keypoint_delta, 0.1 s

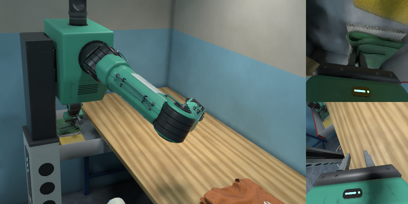R 130 690 1378, -30 77 56, 95 22 21, 42. L -446 974 1981, -18 85 50, -88 9 -46, 9. Base. Camera 1696, 2 37 93, 100 -6 0

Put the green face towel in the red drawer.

R500500500500500500500500500 L500500500505500503497500499 B500500500
